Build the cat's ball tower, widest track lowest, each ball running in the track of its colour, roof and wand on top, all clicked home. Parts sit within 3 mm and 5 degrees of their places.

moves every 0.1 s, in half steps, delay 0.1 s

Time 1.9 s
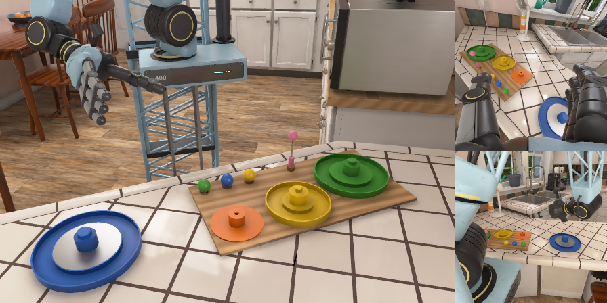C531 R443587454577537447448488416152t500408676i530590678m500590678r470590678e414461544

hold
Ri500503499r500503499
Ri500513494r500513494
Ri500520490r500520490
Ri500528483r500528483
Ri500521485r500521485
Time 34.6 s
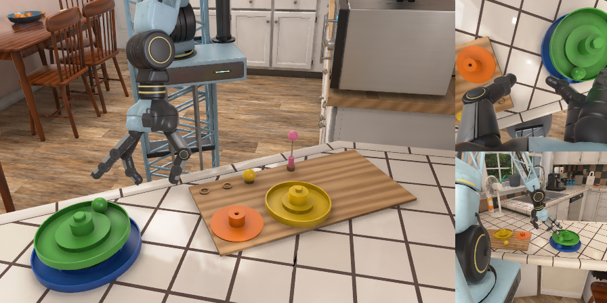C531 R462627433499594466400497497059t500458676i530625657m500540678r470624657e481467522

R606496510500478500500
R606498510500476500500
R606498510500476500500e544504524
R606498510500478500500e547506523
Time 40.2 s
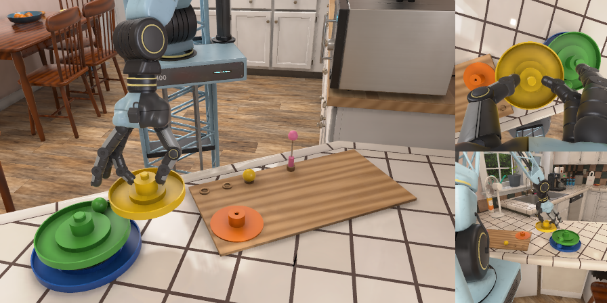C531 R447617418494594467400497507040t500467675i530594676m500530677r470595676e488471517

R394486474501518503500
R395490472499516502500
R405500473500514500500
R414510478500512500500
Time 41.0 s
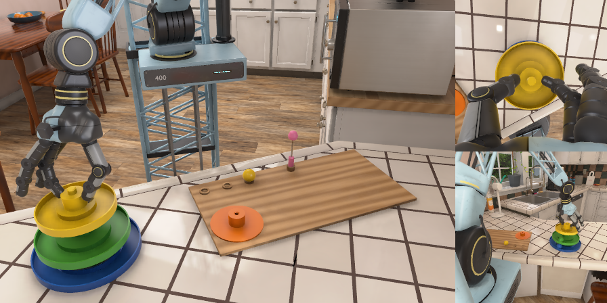C531 R417620411489594469402496522040t500467675i530594676m500530677r470595676e477479503

R501502503
hold
hold
R500500500
R501504498
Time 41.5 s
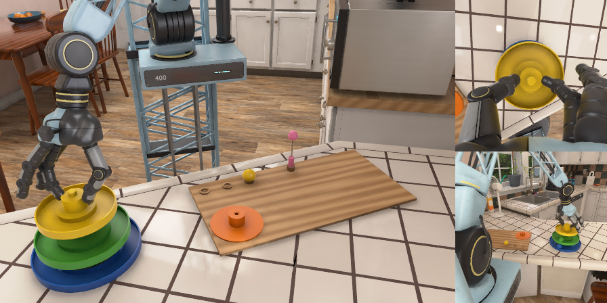C531 R417621411489594469402496522040t500467675i530594676m500530677r470595676e476479503

R501508498
R500510500
R501510503
R502510501
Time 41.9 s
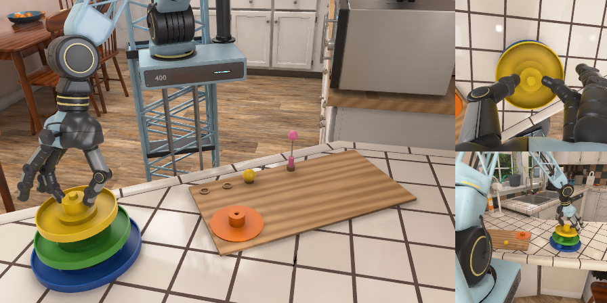C531 R417623411489594469402496522040t500467675i530594676m500530677r470595676e476479502

R500510500
R500510500
R500510500
R500510500
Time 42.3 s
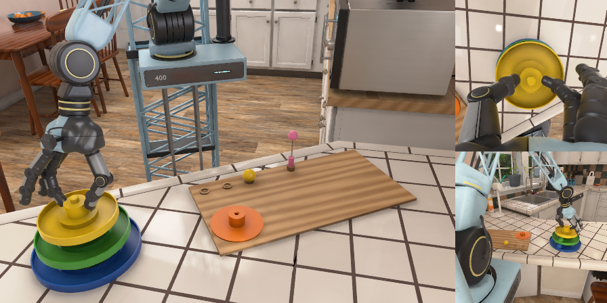C531 R417625411489594468402496522040t500467675i530594676m500530677r470595676e475480501

R500514500
R500518500t500526491m500460483
R500522500
R500526500t500528490m500458482
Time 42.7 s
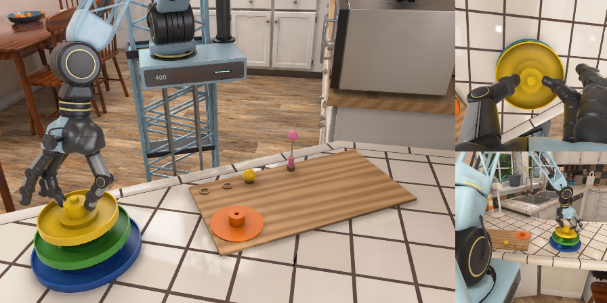C531 R417625411489594468402496522040t500467675i530594676m500530677r470595676e475480500

R500530500e502516483
R498500499e502500501
Re499498502
R500502500500500500500
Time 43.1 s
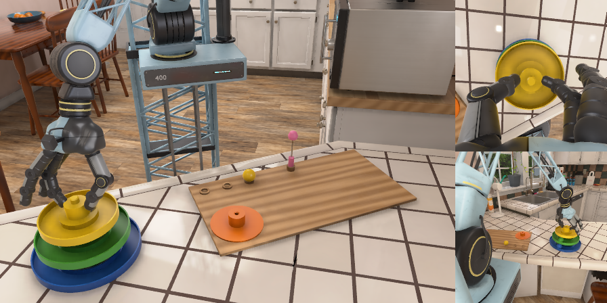C531 R417625411489594468402496522040t500467675i530594676m500530677r470595676e475480500

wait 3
R500498500
R500496500
hold
R500496500
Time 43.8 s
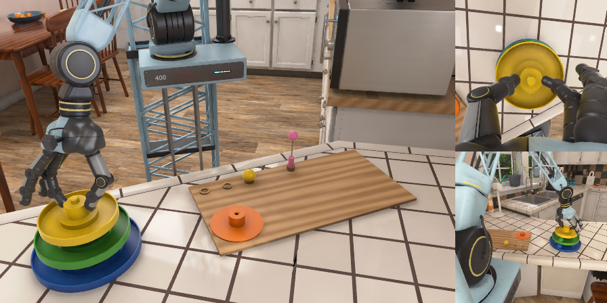C531 R417625411489594468402496522040t500467675i530594676m500530677r470595676e475480501

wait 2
R500498500t500515496m500478493
R500500500t500500499m500499500
Rt500499500m500501500
R500496500
R500484500t500499500
R499466502t500501500i500502499m500499500r500502499
R505440507500496500500
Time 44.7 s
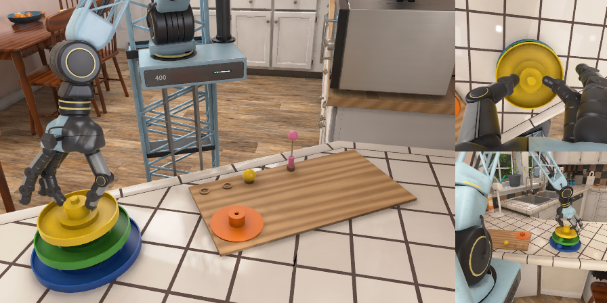C531 R417624410489594468402496522045t500464675i530594676m500533678r470595676e475479501

R514424517500492500500i500512494m500501500r500512494
R532424538501490498500t500500501i500520489r500517491
R551440557503486499500r500516490
R565468572503484499500i500514491r500515489
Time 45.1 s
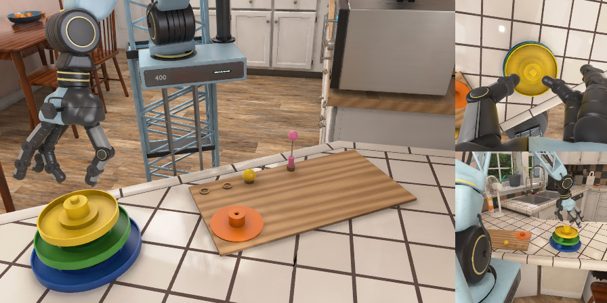C531 R422608416492594467401497516045t500465676i530609668m500533678r470609669e477468517

R572492581502484501500i500511491r500512490
R577512581503482499500i500509493r500509493
R578520579503480499500i500506495r500505496
R579526573503480499500r500503498e497478551
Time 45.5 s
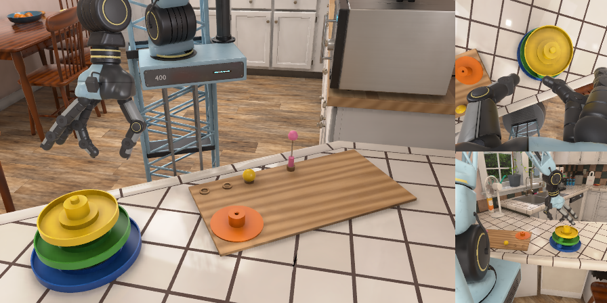C531 R436606431495594467400496505045t500465676i530622659m500533678r470622659e477462530

R581526569501480498500e497482544
R587528566501480498500t500499500e496486537
R587530562503480499500
R591532555503480499500
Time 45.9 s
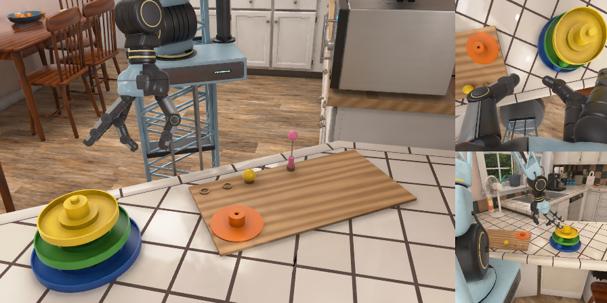C531 R456612447501594467401496488045t500465676i530624657m500533678r470625657e476457541

R592532548501478498500
R593532547501478498500
R594534545501480498500
R599534541501482498500
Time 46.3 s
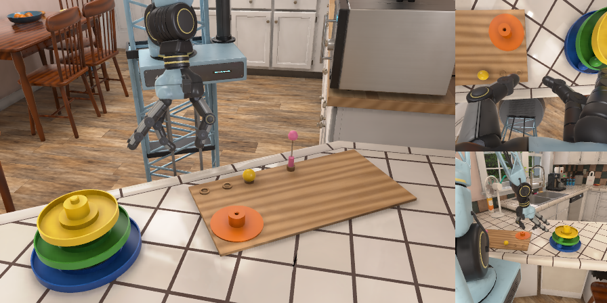C531 R474619457505595468403496474046t500464676i530624657m500533678r470625657e477457543

R597536535501482498500
R597536531501484498500
R594538529501484498500
R578536524501488498500
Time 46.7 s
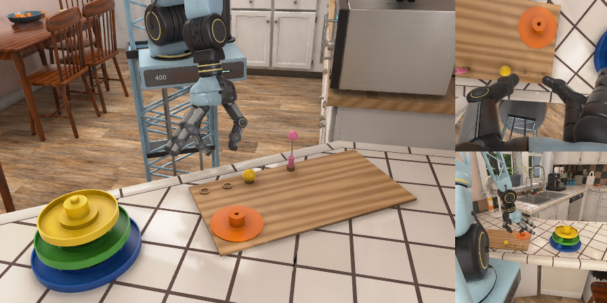C531 R495627464509595470408497462046t500464676i530624657m500533678r470625657e481459540

R558536518501492498500
R543534512501494498500
R528536506501496498500
R515532501
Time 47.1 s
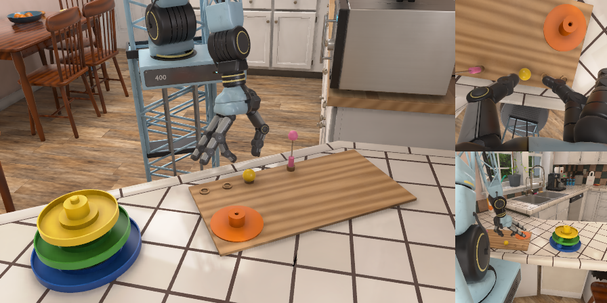C531 R510636469511595471411497455046t500464676i530624657m500533678r470625657e481464527

R507520499499498497500
R503508499
hold
R500500500
